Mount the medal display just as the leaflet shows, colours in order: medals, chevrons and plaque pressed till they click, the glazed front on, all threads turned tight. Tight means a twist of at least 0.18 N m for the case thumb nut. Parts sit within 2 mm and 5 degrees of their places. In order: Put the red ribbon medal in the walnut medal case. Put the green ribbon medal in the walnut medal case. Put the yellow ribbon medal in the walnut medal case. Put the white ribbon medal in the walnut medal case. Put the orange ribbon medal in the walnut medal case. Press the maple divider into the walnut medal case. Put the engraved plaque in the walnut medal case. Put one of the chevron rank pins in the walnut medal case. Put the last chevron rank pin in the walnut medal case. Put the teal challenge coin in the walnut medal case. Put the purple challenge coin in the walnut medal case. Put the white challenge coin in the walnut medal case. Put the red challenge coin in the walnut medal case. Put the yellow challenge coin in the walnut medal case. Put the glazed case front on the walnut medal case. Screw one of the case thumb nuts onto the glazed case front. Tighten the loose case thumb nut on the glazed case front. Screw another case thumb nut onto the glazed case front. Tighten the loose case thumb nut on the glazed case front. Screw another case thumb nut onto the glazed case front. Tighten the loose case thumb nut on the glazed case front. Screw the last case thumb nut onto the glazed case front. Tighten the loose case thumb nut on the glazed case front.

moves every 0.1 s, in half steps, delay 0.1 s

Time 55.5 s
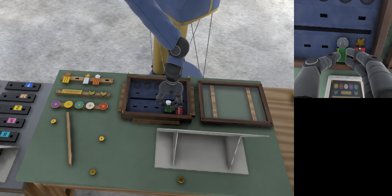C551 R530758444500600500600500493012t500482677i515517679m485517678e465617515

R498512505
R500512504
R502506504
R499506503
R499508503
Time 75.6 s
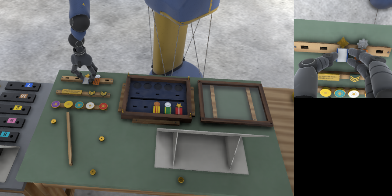C551 R415764497500600500600500493024t500476676i515523678m485523678e426601579

Rt500505500i500495500m500495500
Rt500505500i500495500m500495500
Rt500505500i500495500m500494500
Rt500501500i500499500m500499500
Rt500509496i500493497m500492497
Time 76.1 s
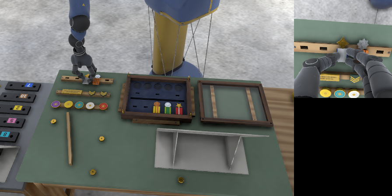C551 R415764497500600500600500493012t500482677i515517679m485517679e426601579

R501498502t500518491i500486494m500486493
R501490502t500524488i500481492m500481491
R503478501
R506456499
R513440495
R532432484
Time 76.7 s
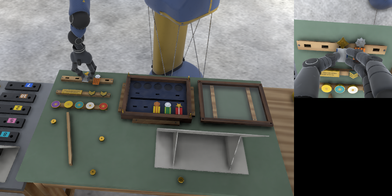C551 R416758496500600500600500493012t500482677i515517678m485517679e427599581

R550434470
R568456461
R580478454e514504457
R584492450
R585496452
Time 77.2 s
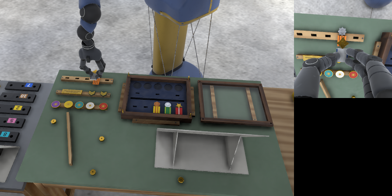C551 R433746486499600500600501493012t500482677i515517678m485517679e432593579

R585498452
R585498454
R585498454
R584496453
R584496453e515528436
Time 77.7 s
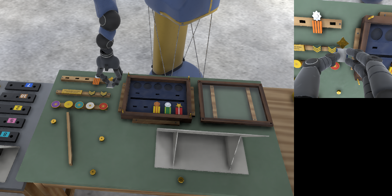C551 R456746472499600500600501493012t500482677i515517678m485517679e435598565

R585498452e517526437
R585498454e519530436
R585498454e519532436
R585496454e524532436
R584500453e527532434
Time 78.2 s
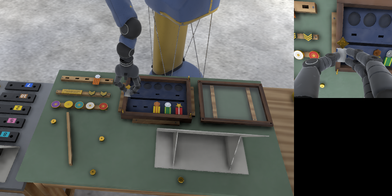C551 R480746458499600500600501493012t500482677i515517678m485517679e441604548

R580510454e532534432
R576522459e532536432
R559538470e524540441
R536546482e513542455
R517540494e503536471
